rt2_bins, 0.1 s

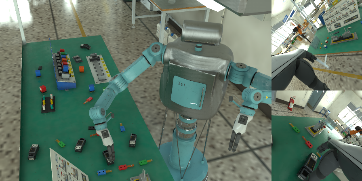R 608 -262 851, 0 0 -100, 61 79 0, 96, tips 15 -11 123, 21 104 125, 4 105 125. L 440 320 1074, 0 0 -100, -100 -1 0, 96, tips 15 11 123, 21 -105 124, 4 -105 125. Base. Camera 1447 297 1993, -73 -35 -59, -46 89 3

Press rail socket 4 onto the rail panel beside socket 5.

0 128 128 119 128 128 128 0 128 128 128 128 128 128 128 128 128 128 128 128 128 128 128 0 128 128 128 128 128 128 128 128 128 128 128 128
